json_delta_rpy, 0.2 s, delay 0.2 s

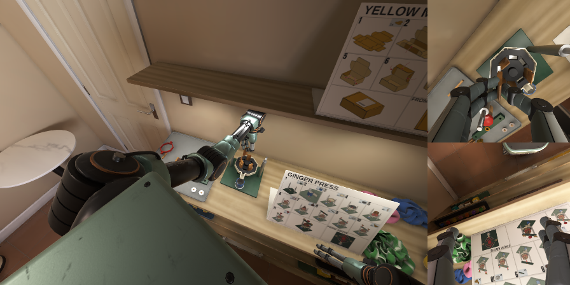R 421 -270 1035, 25 0 -97, 0 100 0, 126, tips 0 -75 146, 12 74 147, -12 74 147. L 636 265 1065, 1 2 -100, -47 -88 -2, 0, tips 0 10 145, 12 -7 146, -12 -7 146. Base. Head 41 48. Camera 114 52 1705, 50 44 -74, 66 -75 0

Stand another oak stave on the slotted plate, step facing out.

{"left": {"position": {"x": 0.1, "y": 0.2, "z": -15.2}}}
